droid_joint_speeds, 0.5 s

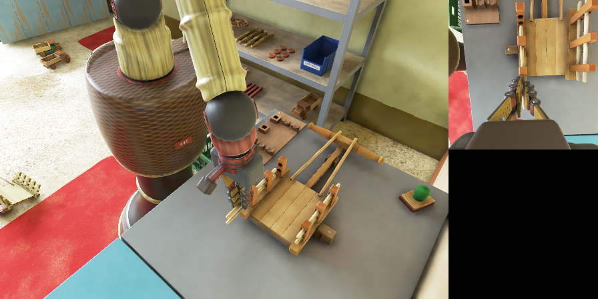R joints 10 12 41 91 15 40 -124, 542 -48 97, -3 17 -99, 98 20 0, 6. Torso joints 256. Base. Camera 856 -344 689, -56 43 -71, 61 79 0

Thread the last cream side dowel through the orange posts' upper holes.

[0.00, 0.00, 0.00, 0.00, 0.00, 0.00, 0.00, 1.00, 0.000, 0.000, 0.000, 0.000]
